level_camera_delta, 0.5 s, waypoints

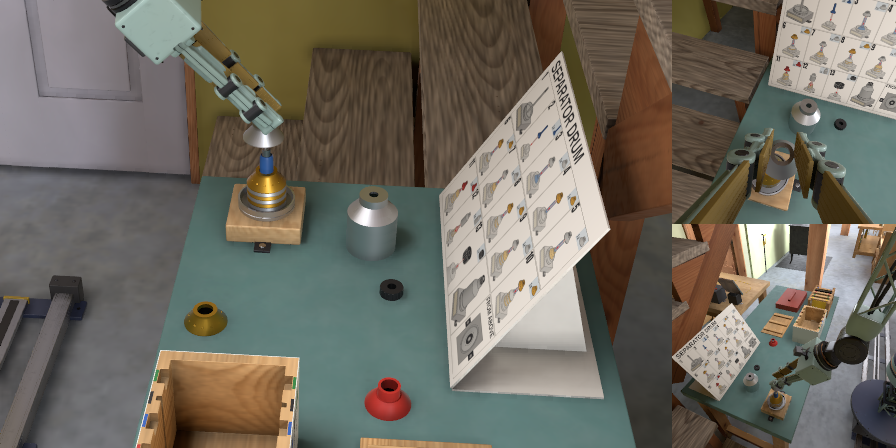R -77 765 1293, 65 76 6, 10 -1 -99, 30. Camera 971, 2 60 80, 100 -3 0

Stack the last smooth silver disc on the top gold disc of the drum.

R501504514501499500470
